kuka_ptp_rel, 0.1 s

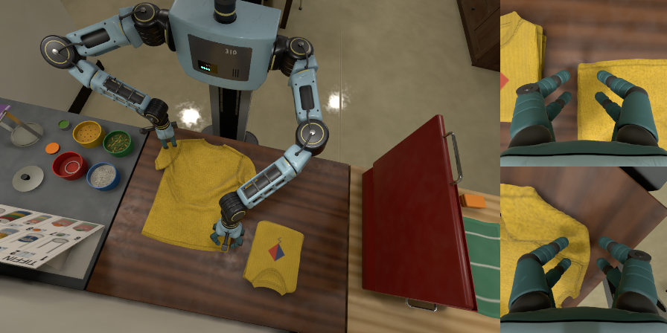R joints 78 63 -123 137 52 -66 -125, 262 -201 819, 0 0 -100, -87 -49 0, 41, tips 19 -29 131, 19 28 131, -19 28 131, -19 -28 131. L joints 84 24 -106 68 -105 58 -38, 630 141 881, 34 0 -94, -1 -100 0, 36, tips 19 26 131, 19 -26 130, -19 -26 131, -19 26 131. Torso joints 737. Base. Camera 711 149 1783, -39 2 -92, -19 98 10

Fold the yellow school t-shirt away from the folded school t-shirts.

R: PTP_REL {A1 -0.67, A2 -0.50, A3 -0.16, A4 -0.79, A5 -0.62, A6 0.54, A7 0.22}
R: GRIP(40.4)
L: GRIP(36.0)
